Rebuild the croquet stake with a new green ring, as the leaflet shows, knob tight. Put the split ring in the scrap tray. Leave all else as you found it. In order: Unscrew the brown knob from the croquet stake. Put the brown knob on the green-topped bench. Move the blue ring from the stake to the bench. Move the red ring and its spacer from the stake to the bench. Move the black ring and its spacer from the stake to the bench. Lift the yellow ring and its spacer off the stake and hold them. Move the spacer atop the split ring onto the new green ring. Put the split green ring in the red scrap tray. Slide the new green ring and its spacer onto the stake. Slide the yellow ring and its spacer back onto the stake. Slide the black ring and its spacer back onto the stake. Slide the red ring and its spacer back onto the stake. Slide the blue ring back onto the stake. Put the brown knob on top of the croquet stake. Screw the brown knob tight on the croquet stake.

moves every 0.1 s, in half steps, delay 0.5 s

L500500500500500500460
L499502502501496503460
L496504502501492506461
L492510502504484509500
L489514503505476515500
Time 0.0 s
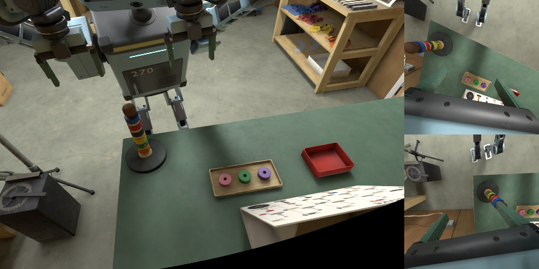C549 R408593383500600500593500536110e335550406 L489591397500600501593500536110e543556447

L489518503507470519500
L486518503507470519500
L485518505507470519500
L486516503507468519500
L487516502506468520500
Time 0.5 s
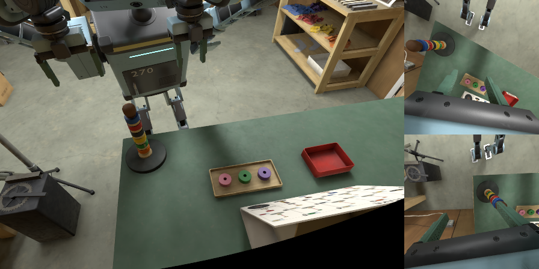C549 R408593383500600500593500536110e335550406 L487593397493600502589505546062e544558447

L486516503506470520500e525524506
L486516503507470519500e526530504
L487516502507470519500
L486518500506468518500
L487516502506468518500
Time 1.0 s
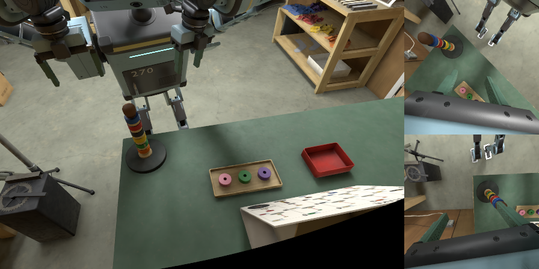C549 R408593383500600500593500536110e335550406 L483597398475597504570515570062e550562449

L487516502506470520500
L487516502506470520500
L488516500507468519500
L488516500507468519500
L487516499506470520500e519508523
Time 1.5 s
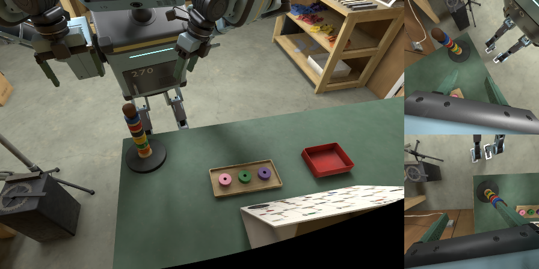C549 R408593383500600500593500536110e335550406 L480601399460592500546520587062e555568450

L488516500506470520500e517508522
L488514500506470518500
L488516500506468518500
L488514500506468520500
L491514499506470520500
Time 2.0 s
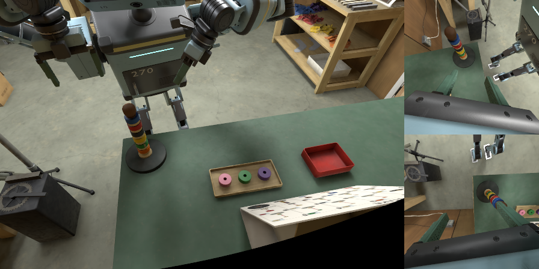C549 R408593383500600500593500536110e335550406 L476606399445583492515520597062e561573455

L491516499507470519500
L489516498507470519500
L490516496506468518500
L492516497506470518500e503486521
L493512500505474515500e501486517
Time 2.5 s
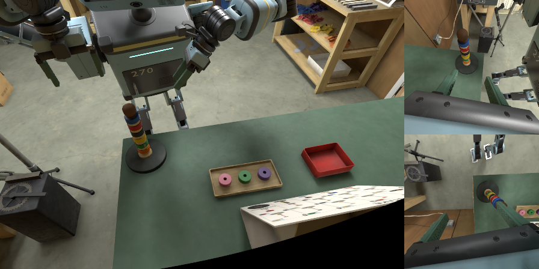C549 R408593383500600500593500536110e335550406 L473610399436573478483514598062e565575461

L496508500504482512500e503496511
L497504501502490508500e501504503
hold
L500500500
hold
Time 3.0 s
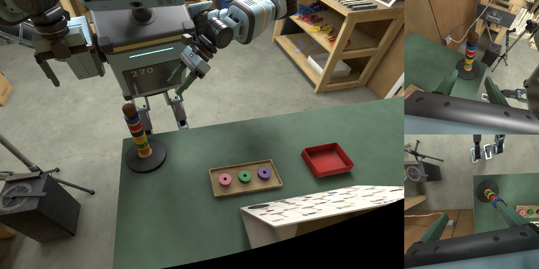C549 R408593383500600500593500536110e335550406 L471614398432564464455503589062e568575466

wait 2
R498500499500502500500
R496498500500504500500
R492496497498506499500
R489496495498508499500
R484496495498510499500e489498514
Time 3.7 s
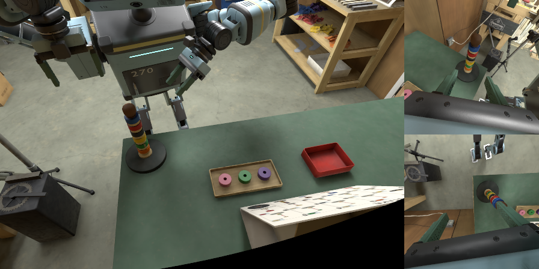C549 R408593383500600500593500536110e335550406 L470615398432561460449500586062e568574467

R482496496497514498500e487496520
R480494495497516498500e485498521
R477494495497518498500e483502520
R474492493497522498500e480502521
R471492494498524496500e476504523
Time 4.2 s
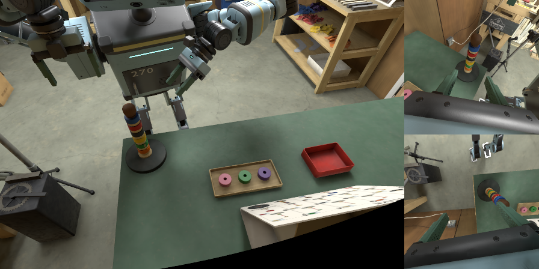C549 R406593383501600499595499531110e334551407 L470615398432561460449500586062e568574467

R468492492496524495500e474504526
R465494492496526495500e473508528
R463494496497528493500e472510530
R462494497498530492500e471512531
R460494496498530492500e471514531
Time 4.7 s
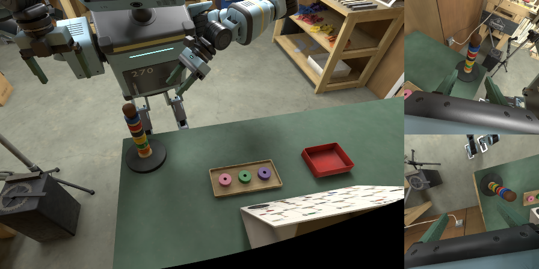C549 R400591381503600496599498514110e329551412 L470615398432561460449500586062e568574467

R460496496498532492500e471516531
R459498498499534490500e468520532
R459500498500534488500e468524532
R459502498501534487500e469528530
R459504498502534485500e469530530
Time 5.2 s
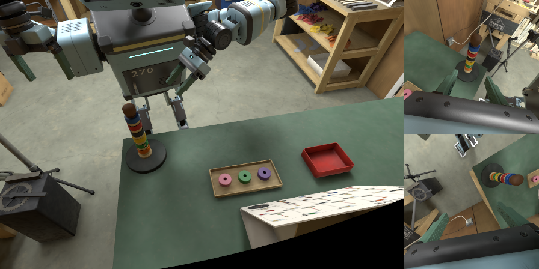C549 R390589380508599492599491488110e321553420 L470615398432561460449500586062e568574467

R461506502504534486500e469534528
R464508501505534484500e471536524
R467512501505534484500e470540522
R471514501506532483500e472542518
R475516503509530482500e474546515
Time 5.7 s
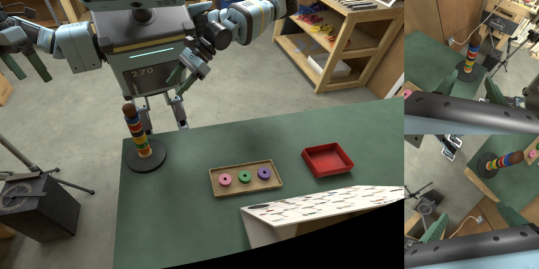C549 R379589379516598489589481458110e313559429 L470615398432561460449500586062e568575467

R478518501509530482500e478546512
R484520499511528483500e481544507
R490520501511526483500e483546501
R494522501513526482500e483550497
R498522499513524482500e488548493
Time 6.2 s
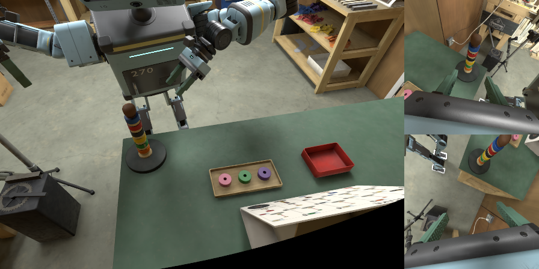C549 R370592379528595487567471432110e305570435 L470615398432561460449500586062e568574467

R504520498515520483500e491546488
R510518499514518485500e493544484
R515518498514518485500e495542481
R520518498516518486500e499540476
R523516498516516489500e502536471
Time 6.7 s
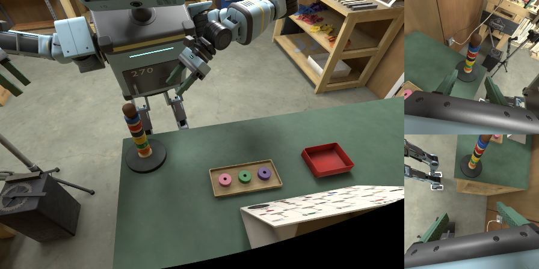C549 R366597379541590488542470415110e299583436 L470615398432561460449500586062e568574467

R527514498515514491500e504530472
R529512499514512492500e506526468
R531510500515510495500e508522465
R533506499517512496500e508516465
R535506501520518498500e511510460
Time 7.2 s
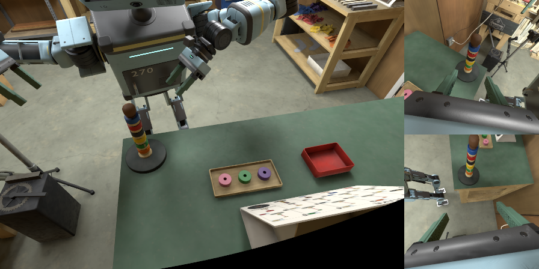C549 R371603379552585493521479404110e298597430 L470615398432561460449500586062e568574467

R535500501525524501500e516506456
R537498502528528504500e520498453
R536498503528530508500e521494454
R533496504524532510500e521486459 Le499498502
R538492500523530512500e527478456
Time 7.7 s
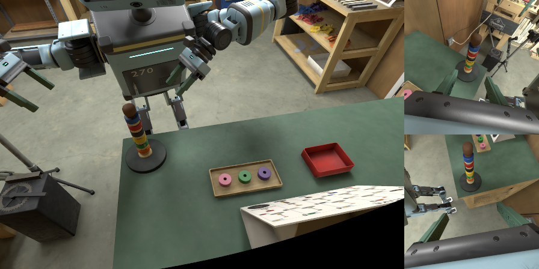C549 R378605379556583499510492401110e299601423 L470615398432561460449500586062e568574467

R551488494520524513500e537466445
R561488489513510513500e545460439
R562492487507502511500e550460442
R563494490504500512500
R559494492503500511500
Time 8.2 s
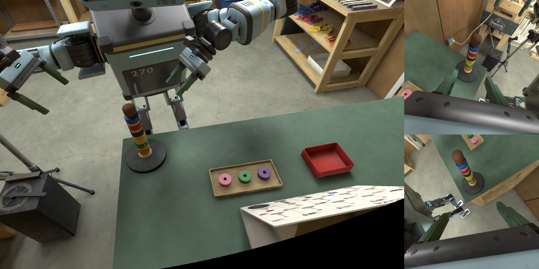C549 R387605379552586505484515402110e304601412 L470615398432561460449500586062e568574467

R556496493503500511500
R555498494501500510500e550464465
R553498498501502510500e548462471
R549498500501502510500e546466475
R545500500499502509500e544472478
